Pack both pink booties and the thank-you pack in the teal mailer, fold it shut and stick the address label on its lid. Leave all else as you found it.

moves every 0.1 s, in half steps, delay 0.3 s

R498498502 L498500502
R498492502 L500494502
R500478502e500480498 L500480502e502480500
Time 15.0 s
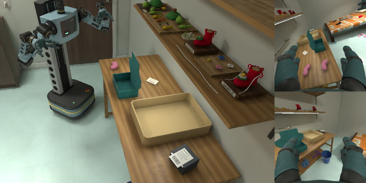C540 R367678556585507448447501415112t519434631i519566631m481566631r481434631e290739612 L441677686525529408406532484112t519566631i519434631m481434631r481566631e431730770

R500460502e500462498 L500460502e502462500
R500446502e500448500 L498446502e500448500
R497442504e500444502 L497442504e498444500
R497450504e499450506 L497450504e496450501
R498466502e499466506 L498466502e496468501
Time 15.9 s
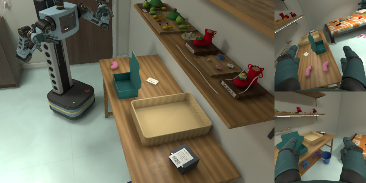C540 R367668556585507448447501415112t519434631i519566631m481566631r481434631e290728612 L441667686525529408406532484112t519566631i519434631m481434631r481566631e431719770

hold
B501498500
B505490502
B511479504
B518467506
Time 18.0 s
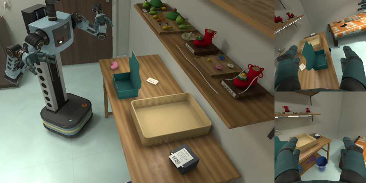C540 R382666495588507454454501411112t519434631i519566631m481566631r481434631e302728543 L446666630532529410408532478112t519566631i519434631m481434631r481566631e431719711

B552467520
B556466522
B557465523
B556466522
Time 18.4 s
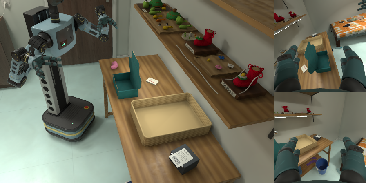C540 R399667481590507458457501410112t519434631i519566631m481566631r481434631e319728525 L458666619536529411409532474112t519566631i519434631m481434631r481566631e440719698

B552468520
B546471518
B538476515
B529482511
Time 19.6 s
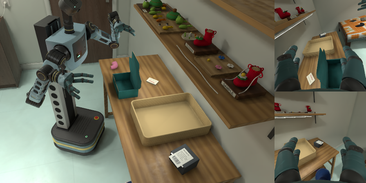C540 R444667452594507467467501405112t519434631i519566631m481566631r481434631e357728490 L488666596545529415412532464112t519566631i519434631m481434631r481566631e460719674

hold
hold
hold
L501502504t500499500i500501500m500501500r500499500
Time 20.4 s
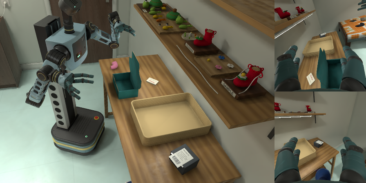C540 R445667452594507468467501405112t519434631i519566631m481566631r481434631e357728489 L489667596545530416412531464111t519563631i519436631m481436631r481564631e460719675

L576566581514472527500t500497499i500502499m500502499r500498499e469508532
L582570582514470528500t500496499i500503499m500503499r500497499e471504528
L585574576516468529500t500498501i500503501m500503501r500497501e478502525
L586582568515468531500t500492501i500512502m500512502r500488502e482498522
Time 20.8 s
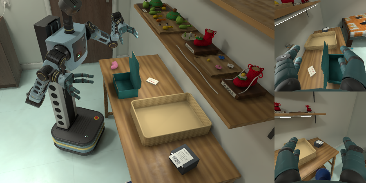C540 R445667452594507468467501405112t519434631i519566631m481566631r481434631e357728489 L499675605550539423413523456098t519557631i519442631m481442631r481558631e455721680

L587590552516468529500t500497501i500504501m500504501r500496501e492494513
L586598534516468529500t500493500i500510501m500510501r500490501e499496506
L585606511516468529500t500504499i500496498m500496498r500504498e509498493
L582610493516470529500t500504499e517500480
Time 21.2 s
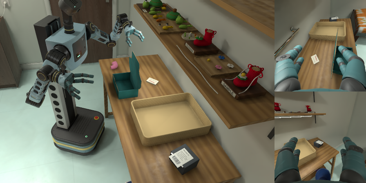C540 R445667452594507468467501405112t519434631i519566631m481566631r481434631e357728489 L512687616554553435418514444086t519552632i519449633m481449633r481551633e452721683

L578612478514472527500e523502469
L572614467514472525500e527506458
L569614460515474523500e528508450
L566616456513474522500r500501500e529510442
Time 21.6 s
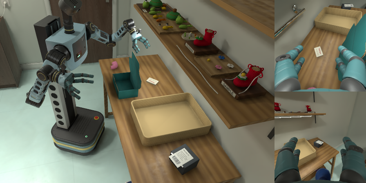C540 R445667452594507467467501406112t519434631i519566631m481566631r481434631e357728489 L526704617554566448426506433092t519555631i519446631m481446631r481554631e454721681

L564614453513476522500e530508436
L562616451513476522500e531508430
L560618453513476522500
L555618458513476520500
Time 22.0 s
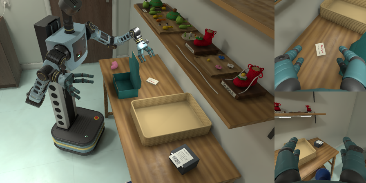C540 R445667452594507467467501406112t519434631i519566631m481566631r481434631e357727490 L537722611550576460436502424093t519555631i519445631m481445631r481555631e458722673

L546608467511478518500
L532592475508484513500
L519562485505490507500
hold
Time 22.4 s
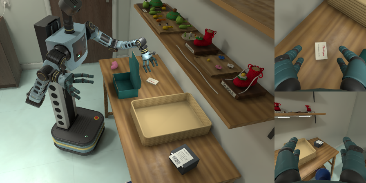C540 R445667452594507467467501406112t519434631i519566631m481566631r481434631e357728490 L546740605545584471445500416094t519555631i519445631m481445631r481555631e463723662

L503512496
hold
hold
hold
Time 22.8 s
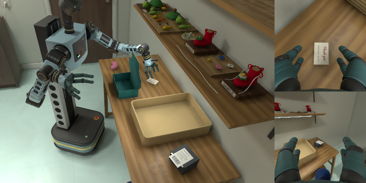C540 R445667452594507467467501405112t519434631i519566631m481566631r481434631e357728490 L548748603543587474449500414094t519555631i519445631m481445631r481555631e464723659

hold
hold
L497498504
hold
L497498504
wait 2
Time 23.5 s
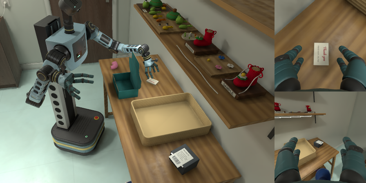C540 R445667452594507468467501405112t519434631i519566631m481566631r481434631e357728490 L548748603543586475449500414094t519555631i519445631m481445631r481555631e464723659

Le505492507
L498498500e514472527
Le523450546
Le528434555
Le530424555
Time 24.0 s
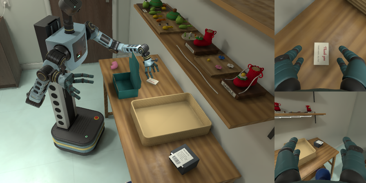C540 R445667452594507468467501405112t519434631i519566631m481566631r481434631e357728490 L548748603543586475449500414094t519555631i519445631m481445631r481555631e464722660

Le529420549
Le526418541
Le523418532
Le520420525
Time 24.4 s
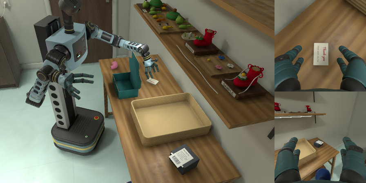C540 R445667452594507468467501405112t519434631i519566631m481566631r481434631e357728490 L548748602544586475449501414094t519555631i519445631m481445631r481555631e469711668

L499500506e518434515
hold
hold
L497498504500500502500
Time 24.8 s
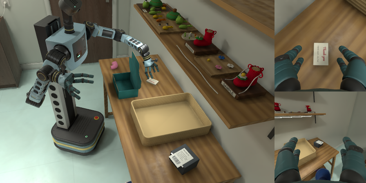C540 R445667452594507467467501405112t519434631i519566631m481566631r481434631e357728490 L548748602544586475449501414094t519555631i519445631m481445631r481555631e472699673

hold
hold
hold
L505522495t500498501i500503501m500503501r500497501
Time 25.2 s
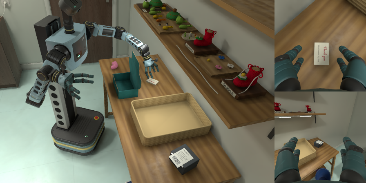C540 R445667452594507468467501405112t519434631i519566631m481566631r481434631e357728490 L548748603543587475449500414094t519555631i519445631m481445631r481555631e473697674

L510546487500502500500t500494501i500509502m500509502r500491502
L513566484t500499500i500502500m500502500r500499500
L514570486t500495500i500508501m500508501r500492501
L512562490t500501499i500498499m500498499r500502499
L509546495r500501499
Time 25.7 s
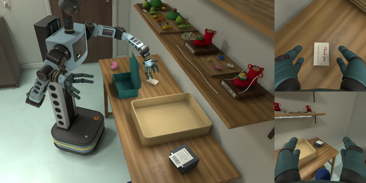C540 R445667452594507467467501405112t519434631i519566631m481566631r481434631e357728489 L549752602543587475449500414086t519552632i519449632m481449632r481551632e473699671

L504530499r500503499
hold
hold
hold
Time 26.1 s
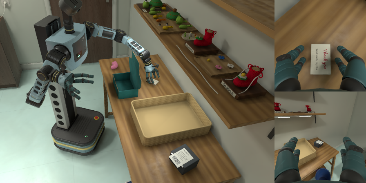C540 R445667452594507467467501405112t519434631i519566631m481566631r481434631e357728490 L551762600542587474449500414086t519552631i519450631m481450631r481551631e473702667

hold
Lm500499500
Lt500493500i500506500m500506500r500494500
Lt500487500i500512500m500512500r500488500
Lt500487500i500512500m500512500r500488500
Lt500488500i500512500m500513500r500487500
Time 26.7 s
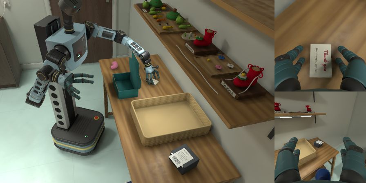C540 R445667452594507467467501405112t519434631i519566631m481566631r481434631e357728490 L551763600543587474448500414087t519552631i519449631m481449631r481552631e473702667

Lt500495500i500505500m500505500r500495500
Lt500496500i500505500m500505500r500495500
Li500503500m500505500r500495500
hold
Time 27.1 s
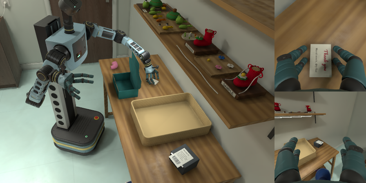C540 R445667452594507467467501405112t519434631i519566631m481566631r481434631e357728490 L551762600543587474449500414060t519537631i519461631m481459631r481541631e473702667

Lm500505500r500495500
Lt500496500i500506500m500506500r500494500
L500498502t500491499i500513498m500512499r500488499
L500480502t500488498i500517497m500517498r500483498
L497458504500498500500t500503500i500496500m500502500r500498500
L488426510498492500500i500491501r500498500
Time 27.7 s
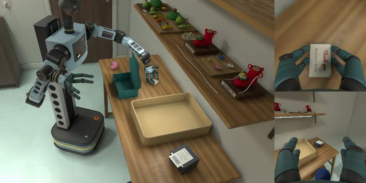C540 R445667452594507468467501405112t519434631i519566631m481566631r481434631e357728490 L551762600543587474449500414050t519533631i519467631m481463631r481537631e474702667

L473404520500486500500
L454392535500480500500
L440386547500478500500m500503500r500497500
L426388557500480500500r500496500
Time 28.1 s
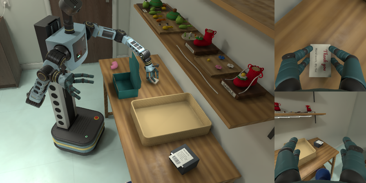C540 R445667452594507468467501405112t519434631i519566631m481566631r481434631e357728490 L551756601543587475450500413048t519533631i519469631m481463631r481537631e473699670

L419392564500480500500m500504500
L413394565500480500500
L411396565500480500500m500505500r500496500
L408396560500480502500r500495500
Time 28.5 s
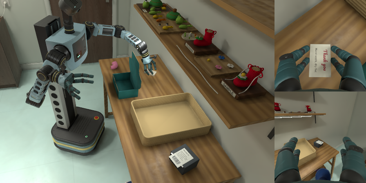C540 R445667452594507468467501405112t519434631i519566631m481566631r481434631e357728490 L542739608546586480460500408052t519534631i519466631m481463631r481536631e469693681

L404396556502480502500m500505500
L399396549502480502500m500505500
L394394542502480502500m500506500r500494500
L388394531502478502500
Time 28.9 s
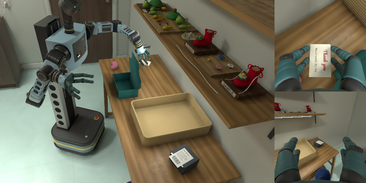C540 R445667452594507468467501405112t519434631i519566631m481566631r481434631e357728490 L528723617548586484470499405052t519534631i519466631m481464631r481536631e462687692

L382396518502478502500
L379404497502476502500m500507499r500494499
L378418475502474500500e534458467
L389452444500472500500r500493499e554448438
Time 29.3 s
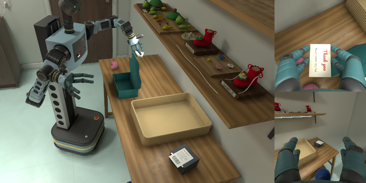C540 R445667452594507468467501405112t519434631i519566631m481566631r481434631e357728489 L512707623549586490480500402053t519534631i519466631m481464632r481536632e458681697

L404488416500470500500m500507499e568436414
L431532398500470502500e571434396
L457566390502470502500r500492499e569438383
L483592390502474502500m500507499e557444379
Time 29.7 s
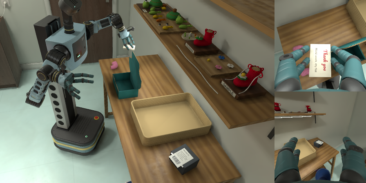C540 R445667452594507467467501406112t519434631i519566631m481566631r481434631e357728489 L495696619551586496494499400053t519534631i519465631m481464631r481536631e464674690

L501608393500476500500m500508499e552470377
L514616399498478500500r500492499
L519620402498480500500
L525622407498482500500r500491499
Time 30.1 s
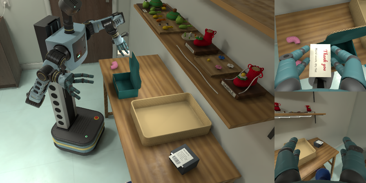C540 R445667452594507467467501406112t519434631i519566631m481566631r481434631e357728489 L489705602550587505510501400053t519534631i519465631m481464631r481536631e474665672

L526620411498482500500
L523608421498484500500m500509499
L518590434498488498500
L511562457
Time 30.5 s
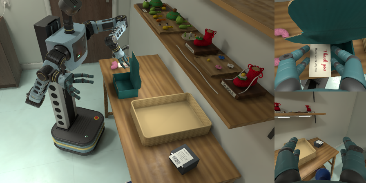C540 R445667452594507467467501406112t519434631i519566631m481566631r481434631e357728489 L492724587549587511521501402053t519534631i519465631m481464631r481536631e480670654

Lr500490499
hold
L500504498498500500500
Lm500510498
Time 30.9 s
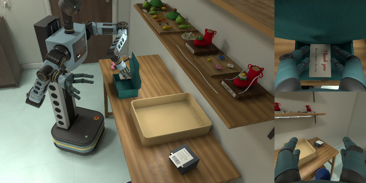C540 R445667451594507467467501406112t519434631i519566631m481566631r481434631e357728489 L495737577548586515528501404053t519534631i519465631m481464631r481536631e481676643

L500500500r500490498
hold
Lm500510499r500489498
L498506502
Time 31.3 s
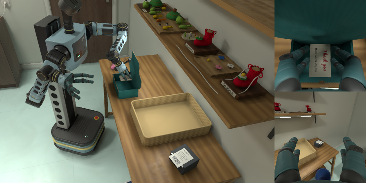C540 R445667452594507467467501405112t519434631i519566631m481566631r481434631e357728489 L495738577548586514528500404053t519534631i519465631m481464631r481536631e481677643

L498532498m500511499
L499560494
L499586494r500489499
L497596493
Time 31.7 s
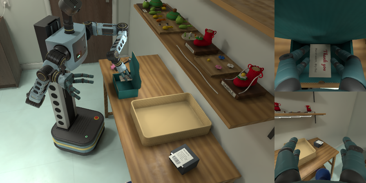C540 R445667452594507468467501405112t519434631i519566631m481566631r481434631e357728489 L495739576548586514528500404053t519534631i519465631m481464631r481535631e481677643

L496594497
L496582499m500512499
L498564502
L498546502
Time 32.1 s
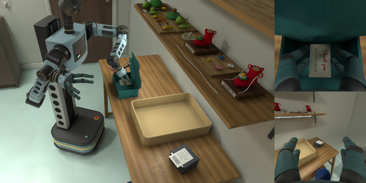C540 R445667452594507467467501405112t519434631i519566631m481566631r481434631e357728489 L495751575548586515528500404053t519534631i519465631m481464631r481535631e481684640

L499528504m500512499r500488499
Lt500509500i500491500m500503500r500497500
Lt500513500i500487500m500496501r500504501
Lm500494501r500506501
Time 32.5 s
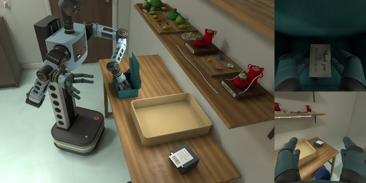C540 R445667452594507467467501405112t519434631i519566631m481566631r481434631e357728489 L495761575548586514528500404053t519534631i519465631m481465631r481536631e480689638

Lm500492501r500508501
Lm500490500r500509500
Lm500488500r500511500
L500506502500498500500m500487499r500512499
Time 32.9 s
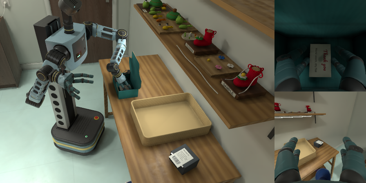C540 R445667452594507467467501405112t519434631i519566631m481566631r481434631e357728489 L495762575549586514528500404075t519546631i519455631m481463631r481537631e480689638

Lm500487499r500511499
Lm500488499r500509499
L499504504m500490499r500508499
hold
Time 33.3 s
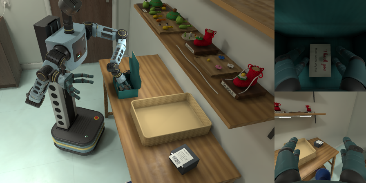C540 R445667452594507467467501405112t519434631i519566631m481566631r481434631e357728489 L495762575548586514528500404078t519547631i519453631m481457631r481545631e480689638

Lm500496500r500506500
L499492504m500497500
L499468504m500499500r500502500
L499436504500498500500m500502500r500500501
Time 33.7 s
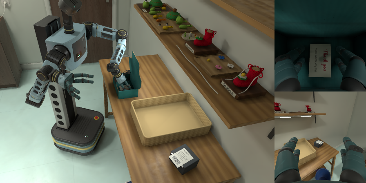C540 R445667452594507468467501405112t519434631i519566631m481566631r481434631e357728489 L495762575548586514528500404078t519547631i519453631m481448631r481551630e480689638

L497404508500492500500m500505500r500496500
L489384517500486500500r500495500
L480378537500476500500m500504500
L470378562500470500500e500434536
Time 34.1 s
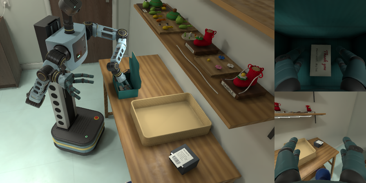C540 R445667452594507468467501405112t519434631i519566631m481566631r481434631e357728489 L495757575548587514529500404078t519547631i519453631m481447631r481553631e481685640

L461386583500466500500e496412552
L456392596502466500500e487390559
L455400606502464500500e475378567
L458406613502464500500e464380575
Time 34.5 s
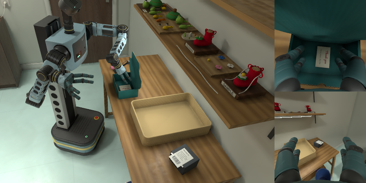C540 R445667452594507468467501405112t519434631i519566631m481566631r481434631e357728489 L492739581546587519540499408078t519547631i519453631m481451631r481549631e481676645

L467410618502462500500e456398588
L478416624502462502500e446416599
L496426631502462502500e444446611
L513440636502462502500e437462616
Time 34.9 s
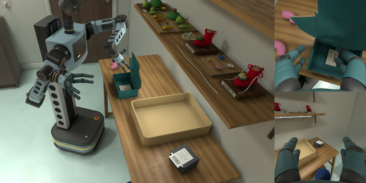C540 R445667452594507468467501405112t519434631i519566631m481566631r481434631e357728490 L486723596543586527555499417078t519547631i519453631m481452631r481548631e476658657

L533460639502460502500e438484614
L547486637502460502500e443508604
L558516631502460500500
L564544621502462500500
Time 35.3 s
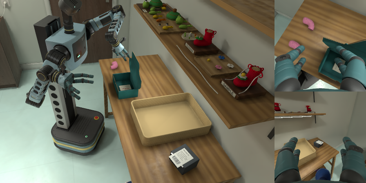C540 R445667452594507468467501405112t519434631i519566631m481566631r481434631e357728490 L486712616536587535570499429078t519547631i519453631m481452631r481548631e467651675

L565568612502464500500
L567586604502466500500
L564598597502466498500
L563606591502466498500
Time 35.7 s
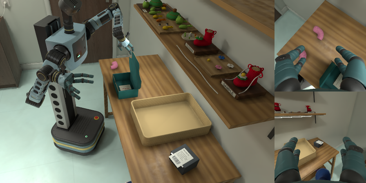C540 R445667452594507468467501405112t519434631i519566631m481566631r481434631e357728489 L494715636527587541583500445078t519547631i519453631m481452631r481548631e461656688

L558612584500466498500
L551614575500468498500
L539610561500472498500e512554502
L525594546500478498500
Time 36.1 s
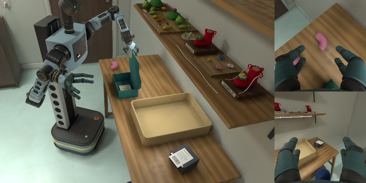C540 R445667452594507468467501405112t519434631i519566631m481566631r481434631e357728489 L504729650519587546592501461078t519547631i519453631m481452631r481548631e461664691

L512564528
hold
hold
hold
